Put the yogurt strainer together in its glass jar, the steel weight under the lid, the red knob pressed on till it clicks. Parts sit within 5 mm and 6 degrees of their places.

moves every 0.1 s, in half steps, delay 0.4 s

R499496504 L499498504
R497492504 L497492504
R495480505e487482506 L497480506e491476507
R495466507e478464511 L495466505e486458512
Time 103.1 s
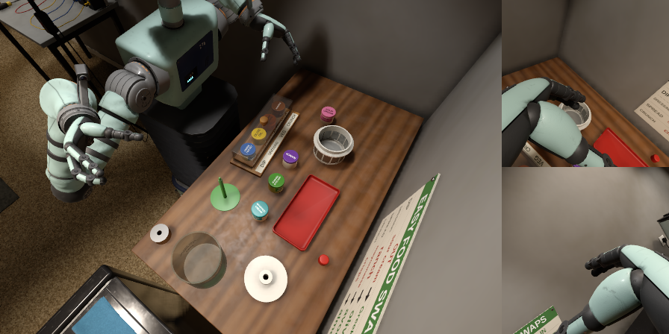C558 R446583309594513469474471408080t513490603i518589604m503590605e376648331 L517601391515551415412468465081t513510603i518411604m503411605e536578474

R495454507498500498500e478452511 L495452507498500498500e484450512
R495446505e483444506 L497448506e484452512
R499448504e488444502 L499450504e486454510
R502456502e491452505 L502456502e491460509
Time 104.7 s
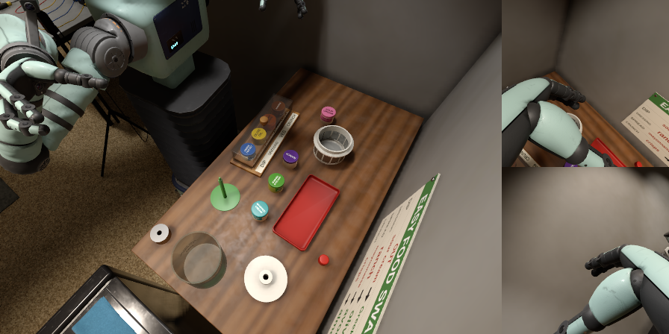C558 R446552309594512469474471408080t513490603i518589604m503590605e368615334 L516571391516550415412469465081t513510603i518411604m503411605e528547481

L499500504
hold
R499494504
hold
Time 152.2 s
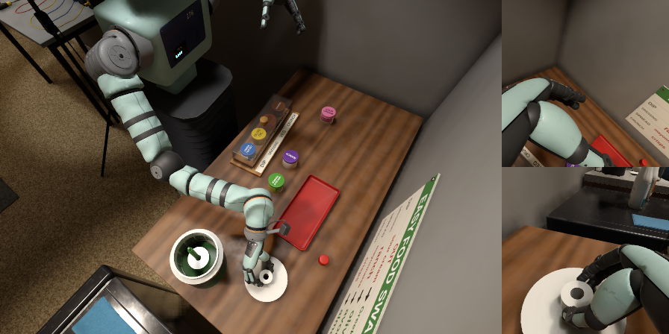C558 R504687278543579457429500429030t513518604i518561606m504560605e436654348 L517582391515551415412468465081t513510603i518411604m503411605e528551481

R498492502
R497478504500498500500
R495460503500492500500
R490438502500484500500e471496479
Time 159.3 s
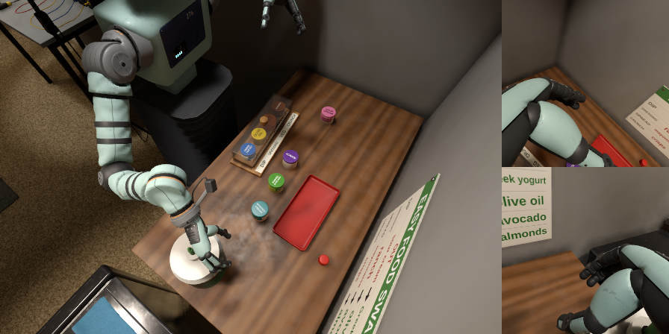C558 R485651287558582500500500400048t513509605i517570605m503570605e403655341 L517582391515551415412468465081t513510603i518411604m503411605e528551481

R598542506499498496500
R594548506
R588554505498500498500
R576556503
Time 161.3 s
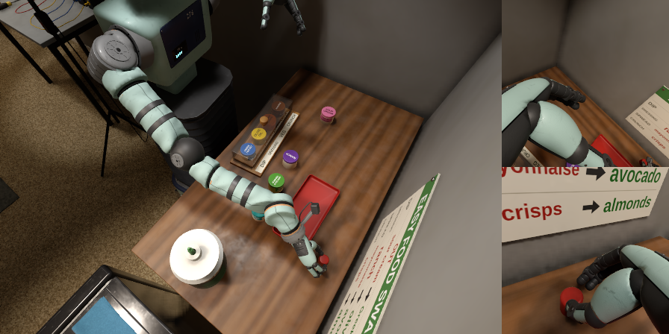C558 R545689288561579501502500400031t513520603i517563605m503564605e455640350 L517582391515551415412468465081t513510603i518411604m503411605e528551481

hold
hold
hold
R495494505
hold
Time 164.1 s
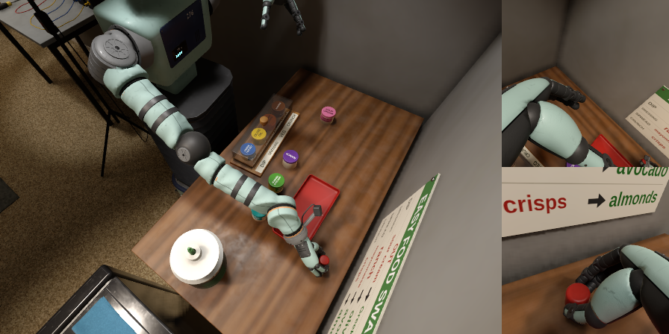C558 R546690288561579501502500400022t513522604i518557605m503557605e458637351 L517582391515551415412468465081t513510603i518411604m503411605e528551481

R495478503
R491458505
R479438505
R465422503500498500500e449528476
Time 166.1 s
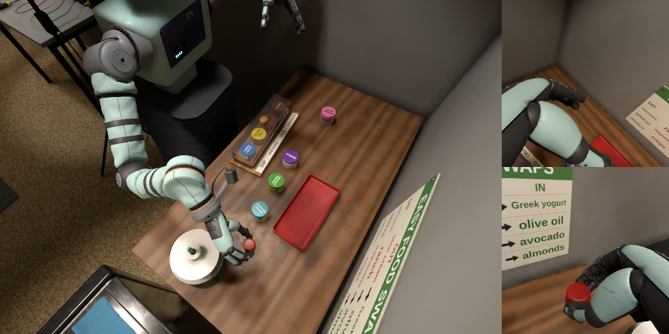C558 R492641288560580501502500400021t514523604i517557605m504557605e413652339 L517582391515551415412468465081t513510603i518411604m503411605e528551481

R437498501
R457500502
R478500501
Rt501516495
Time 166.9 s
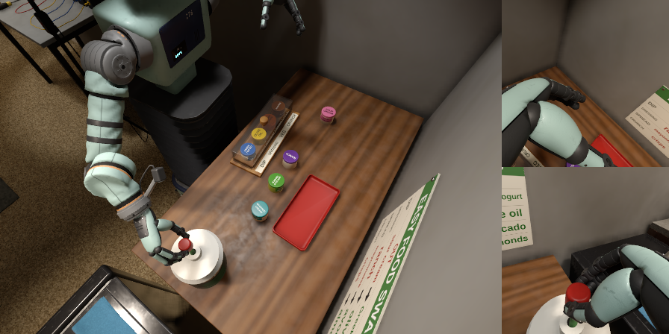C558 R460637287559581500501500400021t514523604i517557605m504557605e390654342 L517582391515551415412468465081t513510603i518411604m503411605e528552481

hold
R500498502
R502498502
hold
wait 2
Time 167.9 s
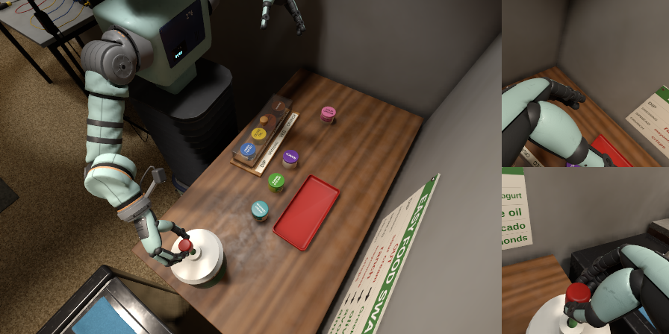C558 R460637287559581501501500400021t514523604i517557605m504557605e391654342 L517582391515551415412468465081t513510603i518411604m503411605e528551481

R499514504
R499510504
R500504502
Rt500516495i500488496
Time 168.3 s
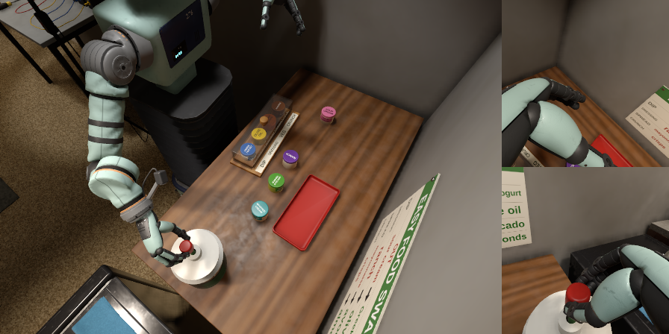C558 R460641287559581499501498400021t514523604i517557605m504557605e390656345 L517582391515551415412468465081t513510603i518411604m503411605e528551481

hold
hold
Rt500508498i500495499m500497499
Rt501500500i499500500m500499500
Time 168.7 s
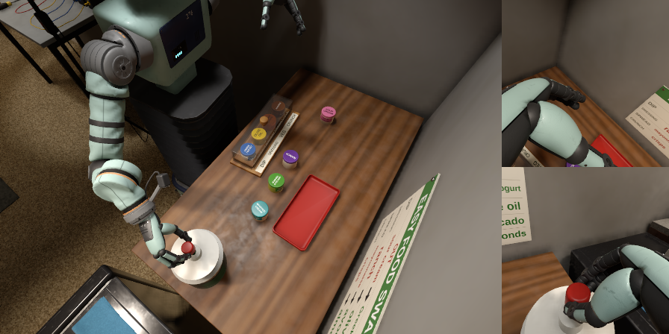C558 R460644287559581499501498400021t513523604i517557605m504557605e389658347 L517582391515551415412468465081t513510603i518411604m503411605e528551481

Rt501499500i499501500m500501500
Rt501499500i500502500m500502500
Rt500499500i500502500m500503500
R499496504t500498500i500503500m500503500
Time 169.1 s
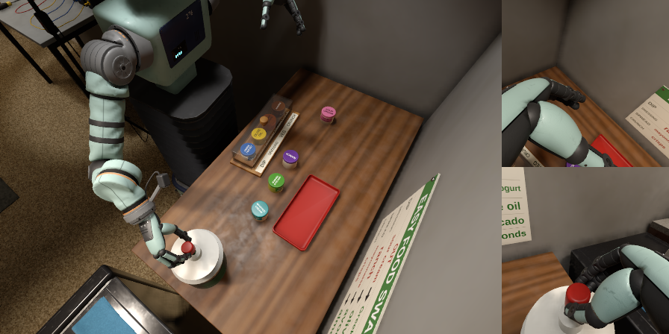C558 R460644287559581499501498400023t513521604i518557605m504557605e389658347 L517582391515551415412468465081t513510603i518411604m503411605e528551481

Rt500493500i500507500m500507500
Ri500506500
hold
hold
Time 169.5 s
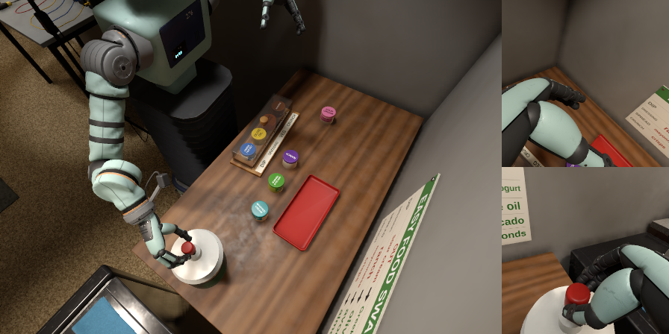C558 R460644287559581499501498400028t513519604i517560605m504560605e389658347 L517582391515551415412468465081t513510603i518411604m503411605e528551481

hold
Rt499500500
R499490504
R499478506
R501466510
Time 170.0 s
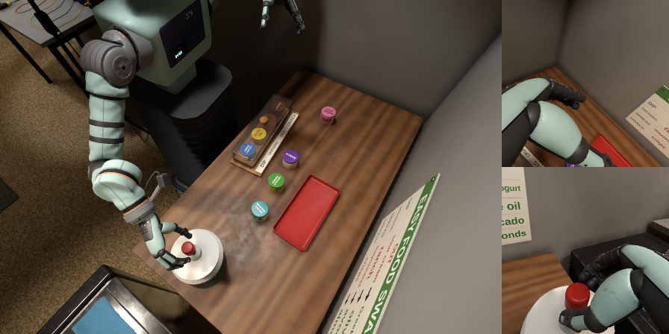C558 R460644287559581499501498400040t513513604i517566605m504566605e389658347 L517582391515551415412468465081t513510603i518411604m503411605e528551481

R503464521e510490485
R506472527
R507488531
R506496525
hold
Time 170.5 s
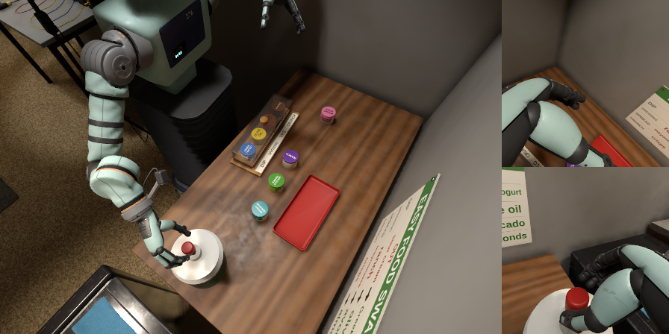C558 R460639289559581498501497400040t512513604i517566605m504566605e390656344 L517582391515551415412468465081t513510603i518411604m503411605e528552481

hold
hold
R497506504
R497514506
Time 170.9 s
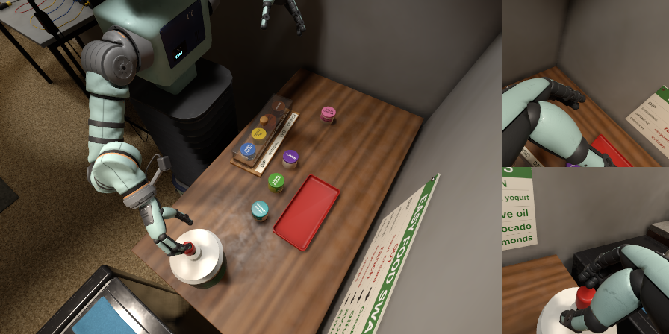C558 R462637294559581498501497400040t512513604i517566605m504566605e390656344 L517582391515551415412468465081t513510603i518411604m503411605e528552481

R497516504
R500518502
R502524502
R502528500m497499502
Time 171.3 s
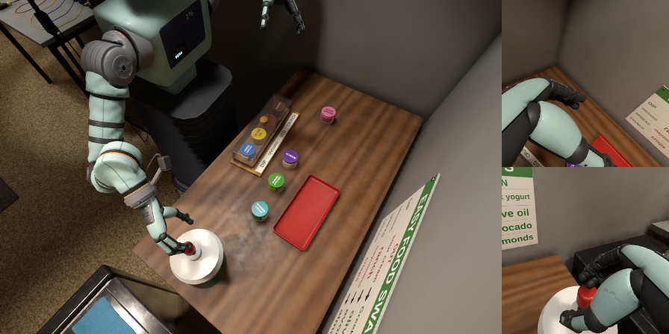C558 R462639294559581499501498400040t512513604i517566605m504566605e390657345 L517582391515551415412468465081t513510603i518411604m503411605e528552481

R502526498
Rm495498503
hold
Rm494498504
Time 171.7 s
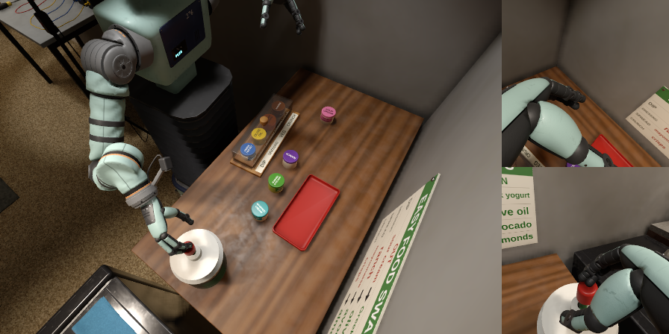C558 R461640294560580497501495400040t512513604i517566605m507567603e390659347 L517581392515551415412468465081t513510603i518411604m503411605e528552481

R503522496m494497504
R501510496m493497504
R497496495m493497504
R484476496
R470456498
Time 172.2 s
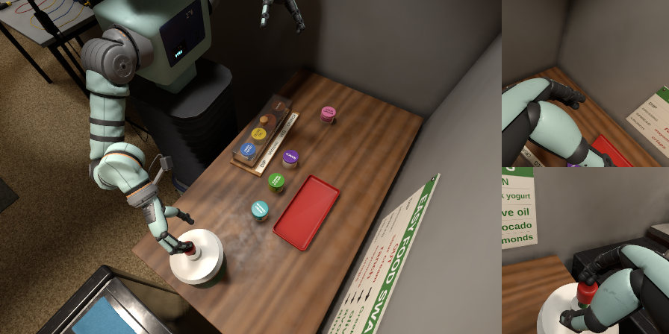C558 R461640295560580496501494400040t512513604i518566605m507567603e389659347 L517581392515551415412468465081t513510603i518411604m503411605e528552481

R447442500m500500499
R428440506m503501498e461470490
R418452506e455480501
R415466504m502501499e452486511
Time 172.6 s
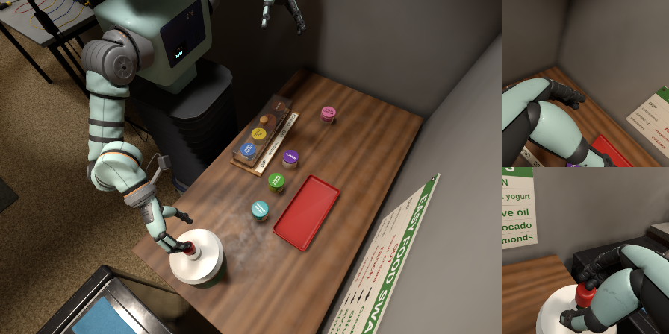C558 R460638294559581498501496400039t512513604i517566605m501565607e389657345 L517582391515551415412468465081t513510603i518411604m503411605e528552481

R423480501m501501499e457494516
R433486500e465498517
R449492501
R465492503
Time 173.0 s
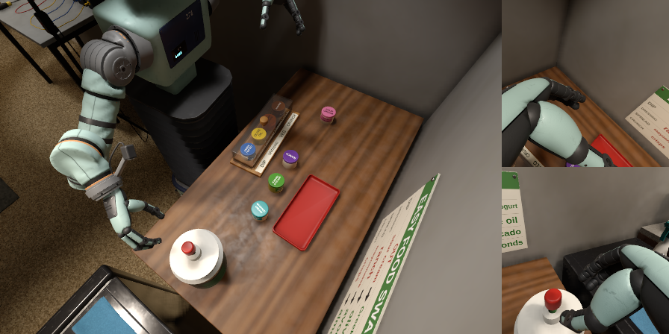C558 R444626294559580498501497400039t512513604i517566605m502565606e378650344 L517581391515551415412468465081t513510603i518411604m503411605e528552481

R483494504
R495496503
hold
hold
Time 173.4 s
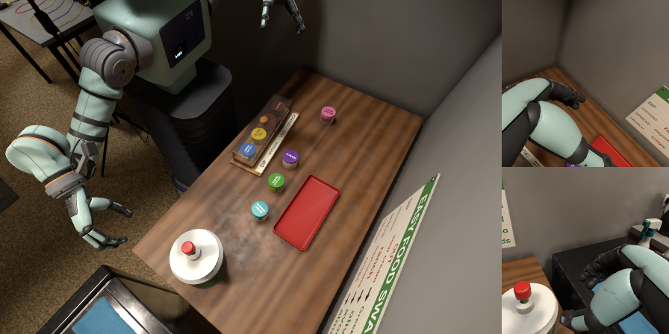C558 R431624293559580499501498400040t512513604i517566605m503566605e371649347 L517582391515551415412468465081t513510603i518411604m503411605e528552481

hold
hold
hold
hold
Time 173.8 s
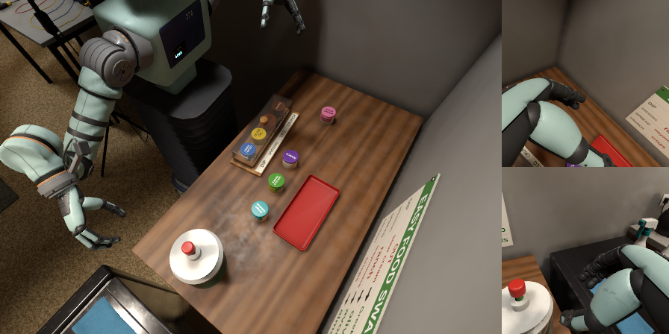C558 R429624293559581499501498400040t512513604i517566605m503566605e371649347 L517581391515551415412468465081t513510603i518411604m503411605e528552481

hold
hold
hold
hold
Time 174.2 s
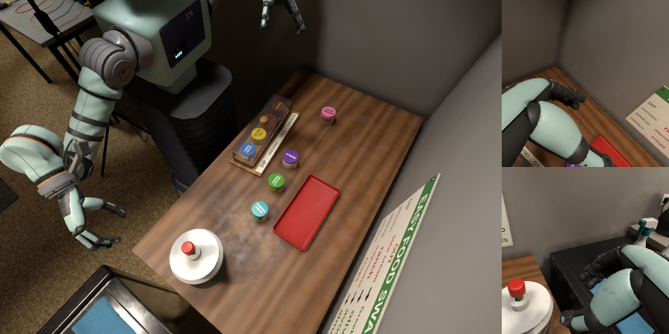C558 R429624293559581499501498400040t512513604i517566605m503566605e371649347 L517582391515551415412468465081t513510603i518411604m503411605e528552481

hold
hold
hold
hold
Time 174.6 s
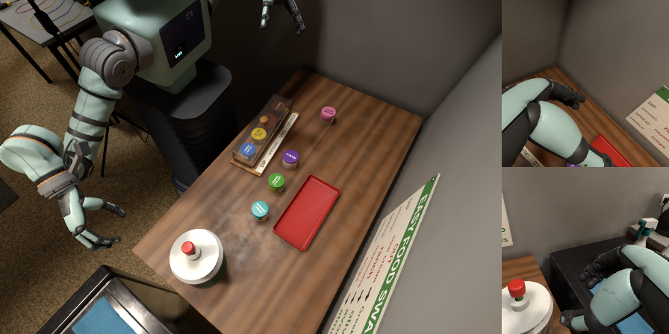C558 R429624293559581499501498400040t512513604i517566605m503566605e371649347 L517581391515551415412468465081t513510603i518411604m503411605e528552481

done
